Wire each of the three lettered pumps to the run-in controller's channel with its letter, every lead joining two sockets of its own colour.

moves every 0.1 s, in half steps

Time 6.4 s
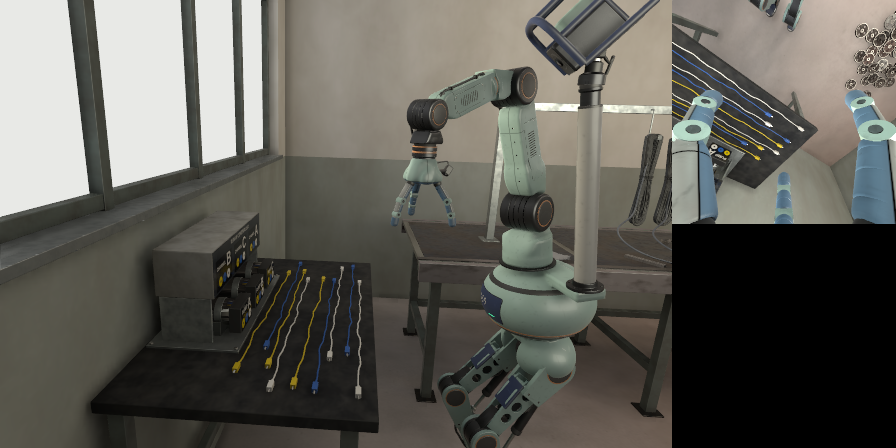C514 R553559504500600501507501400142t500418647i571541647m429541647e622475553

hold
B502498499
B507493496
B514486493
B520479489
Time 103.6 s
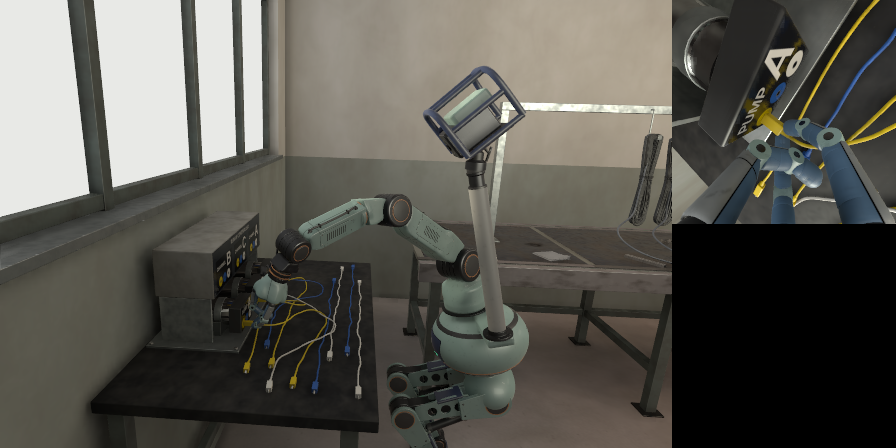C514 R447640515458591503590542495015t500529602i509502646m492502646e543566562

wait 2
Ri498499497m501499497
Ri510506499m489506499
R492500501498500500500i511506499
Ri511505498m489505498
Ri508504501m493504501
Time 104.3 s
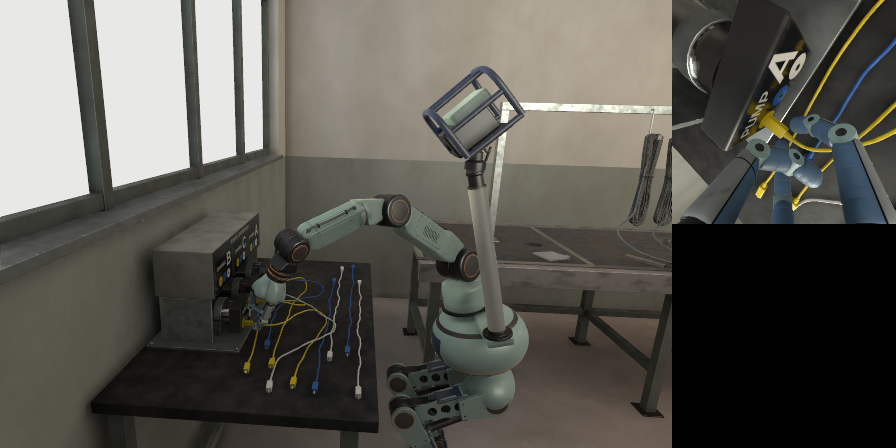C514 R445640515458591502590542495029t500529602i518508644m482507644e542566562

Ri501502502m499502502
Ri497501503m503501503
hold
hold
hold
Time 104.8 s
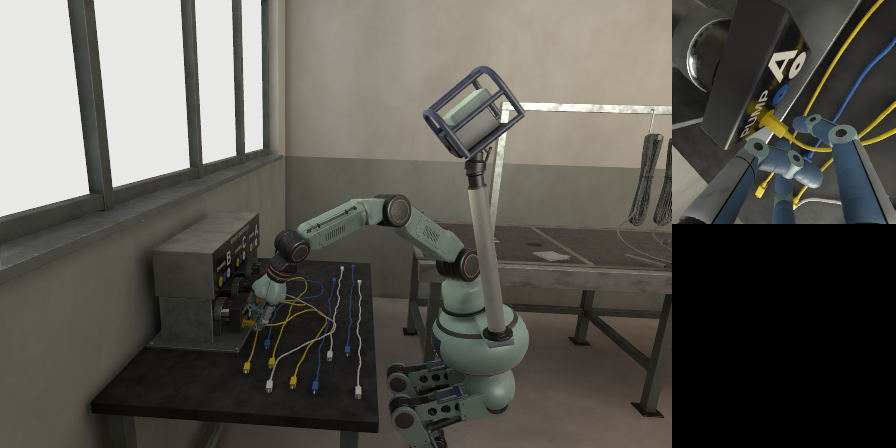C514 R446640515458591502590542495030t500529602i518510647m482510647e543566562

R502494500m501500500
R506486500i499500500
R514474503500502500500
R521468509500504500500
R528468524500512500500
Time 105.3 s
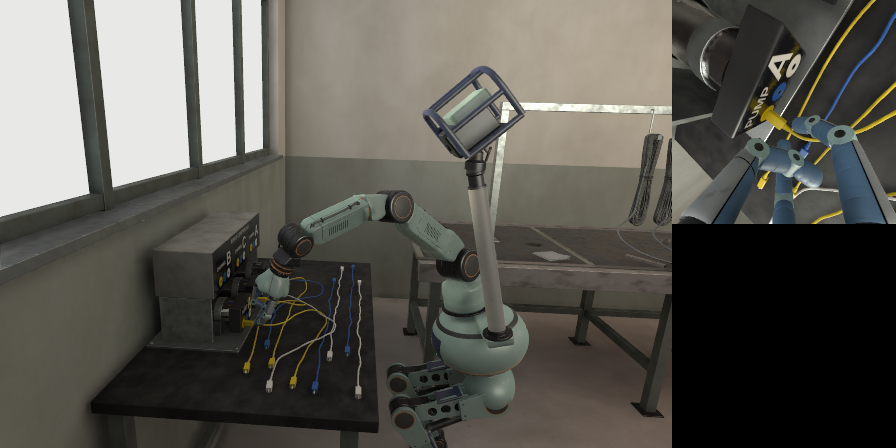C514 R448635516457590503590543493029t500529602i517510647m483510647e545563563

R535474542500518500500
R540484562500526498500
R543492577500534498500
R546496583502536498500
R546498583502536498500
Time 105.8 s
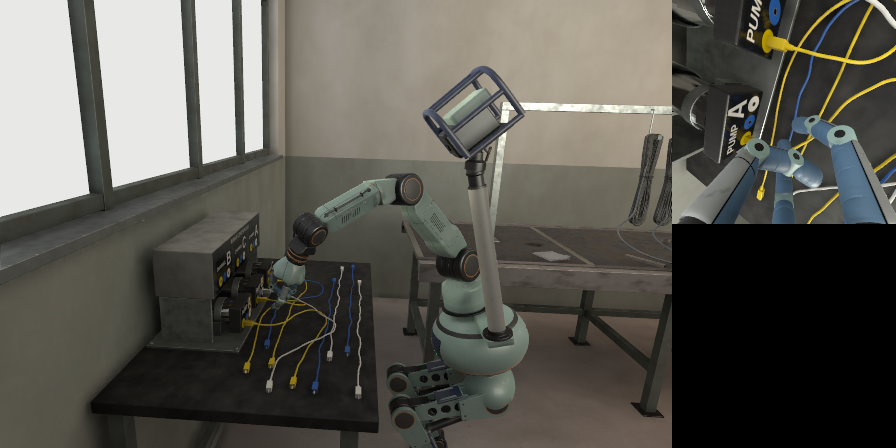C514 R459631533460591513586542471029t500529602i517510647m483510647e553550573

R546500585500538498500
R546500587500538498500
R546498585502538500500
R544500585502538498500
R544502585500538498500
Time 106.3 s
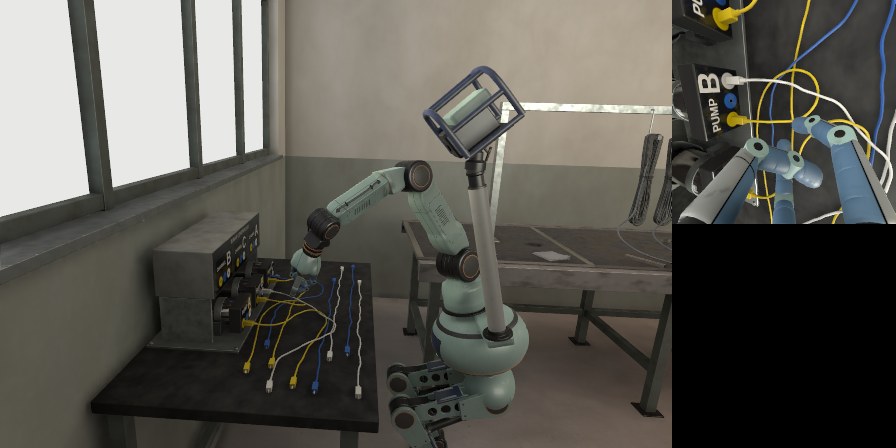C514 R472631557467591526571542443029t500529602i517510647m483510647e562541582

R542502587500538498500
R542502585500536498500
R544504587500538498500
R544504587500538500500
R542504585502538500500
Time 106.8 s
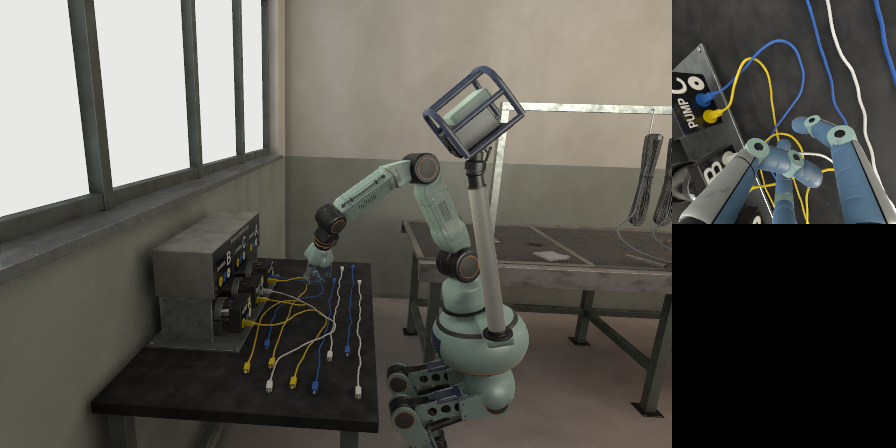C514 R484631581478591535547541422029t500529602i517510647m483510647e569536591

R542504585502538498500
R542504587500538498500
R542504587500536498500
R542504587500536500500
R539508580500536500500
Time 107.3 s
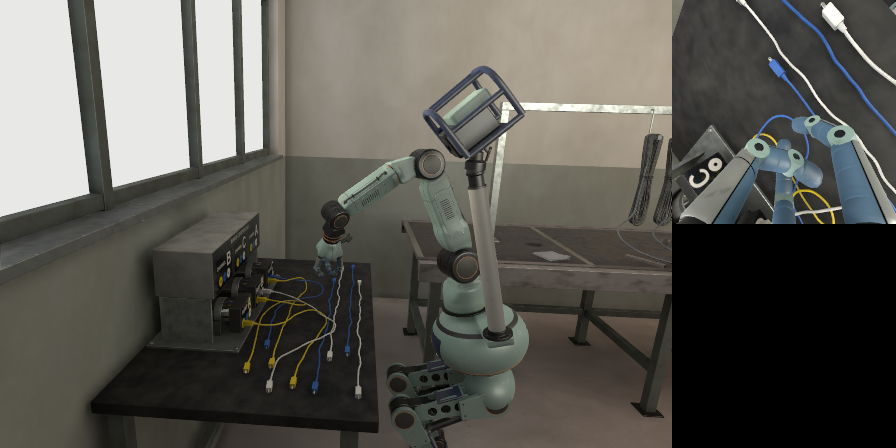C514 R496633604491591540518541410029t500529602i517510647m483510647e575533596

R537512570500534498500
R525520552502530498500
R516524535502524500500
R507522518500516500500
R502516504500508500500
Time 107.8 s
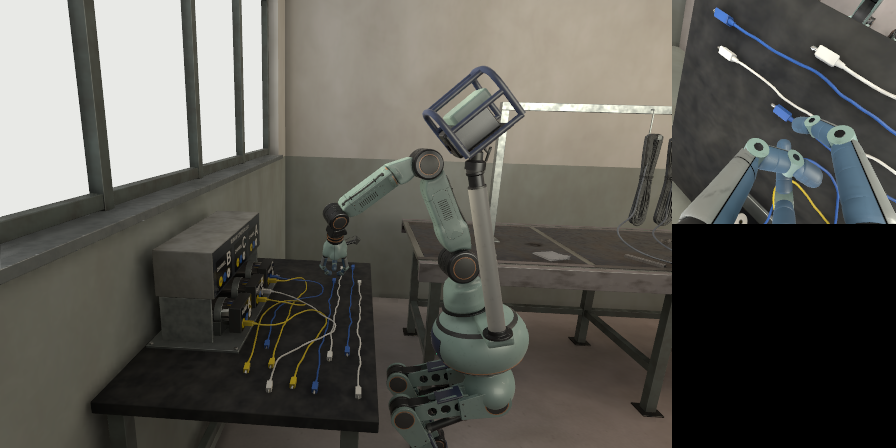C514 R502638617502591541495541409029t500529602i517510647m483510647e574533598

hold
hold
hold
hold
hold
hold
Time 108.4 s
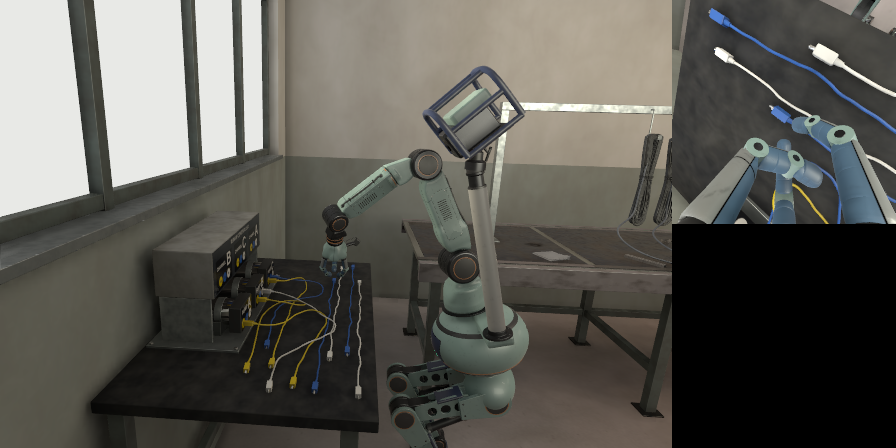C514 R502639617502591541494541409029t500529602i517510647m483510647e574534598

R499508508
R499518516
R502526524
R502530526
R501526520
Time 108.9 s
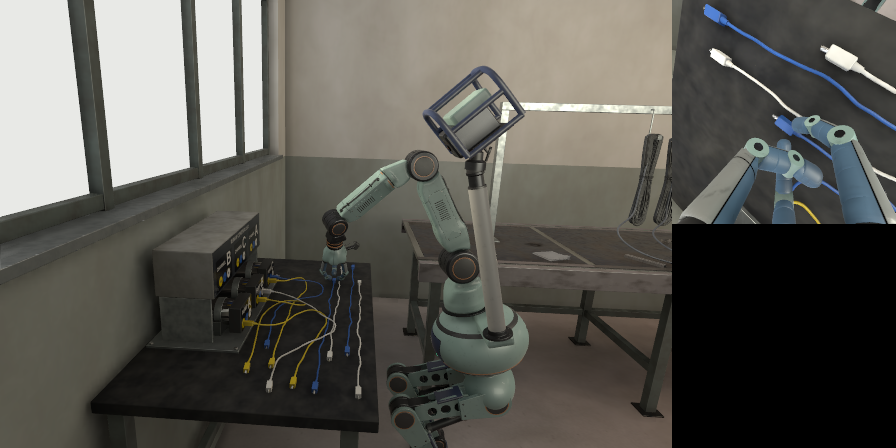C514 R503644622503591541494541409029t500529602i517510647m483510647e571535598

R499518510
R500512504
R500510504
hold
hold
hold
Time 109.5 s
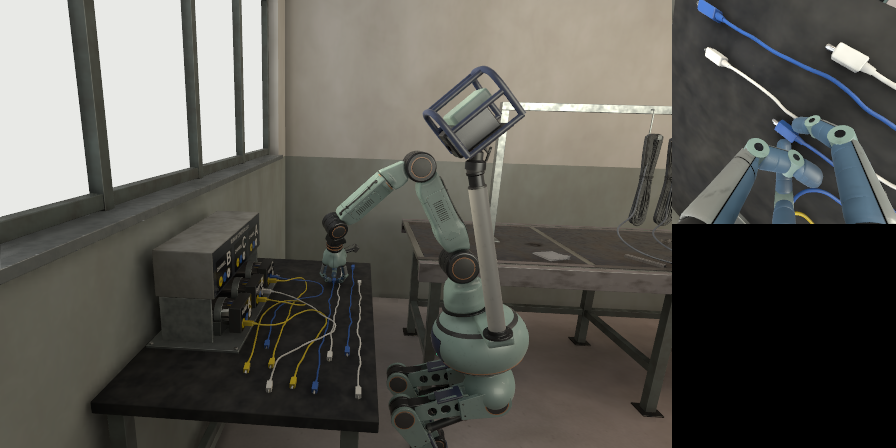C514 R503647623502591541494541409029t500529602i516510647m483510647e570536599

hold
hold
hold
Ri492495500m508495500
Ri487492497m513492497
Rm512493497
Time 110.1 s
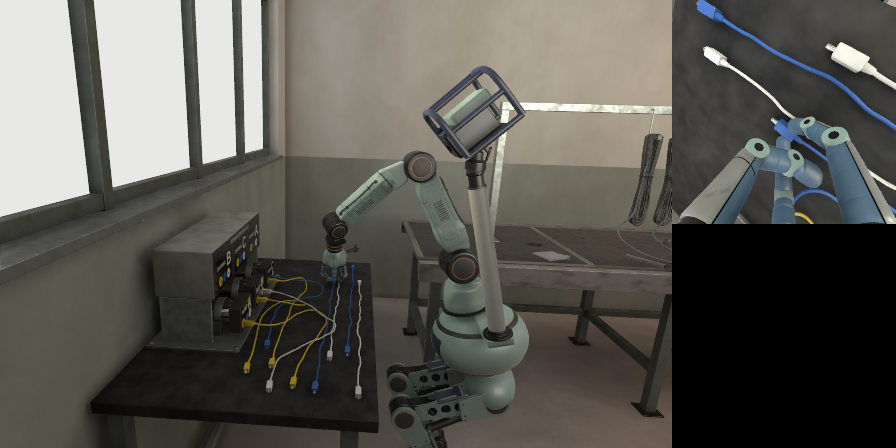C514 R503647623502591541494541409021t500529602i512505647m488505647e570536599

Ri486493495m514493495
Ri483493492m519494492
Ri483495492
Rm518497492
Rm517498493
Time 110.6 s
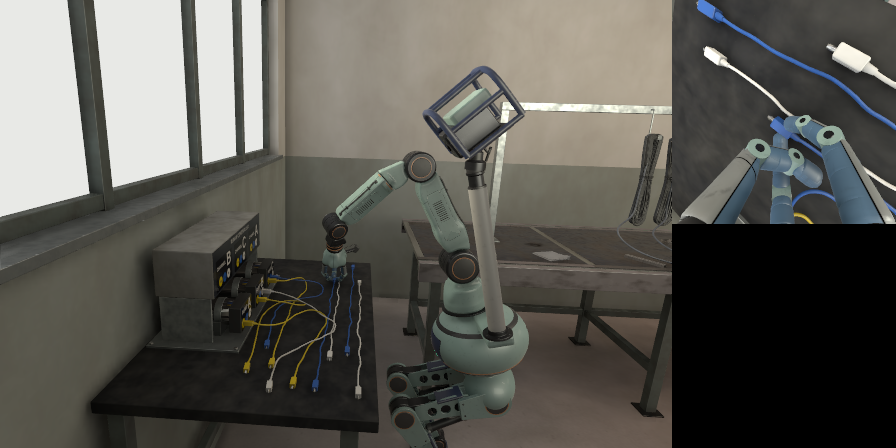C514 R503647623502591541494541409019t500529602i513501648m489501647e570536599

hold
hold
R500494498
R498484498500498498500
R493466492500492500500
